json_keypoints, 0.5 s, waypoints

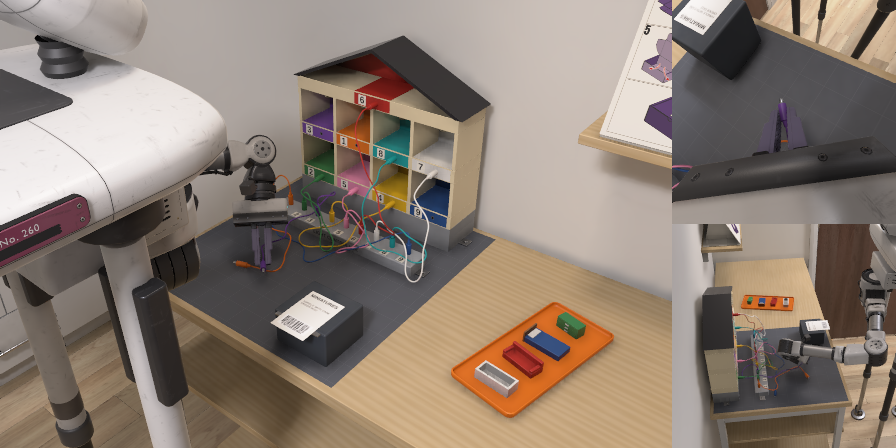R 564 129 53, -47 -47 -75, -70 71 0, 10. Base. Camera -218 -740 865, 64 55 -53, 64 -77 -2
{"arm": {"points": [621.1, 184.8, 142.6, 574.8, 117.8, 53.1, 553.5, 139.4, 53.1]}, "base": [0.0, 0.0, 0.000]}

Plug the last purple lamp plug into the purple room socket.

{"arm": {"points": [622.3, 236.9, 204.9, 617.4, 156.1, 115.7, 597.8, 159.8, 115.7]}}
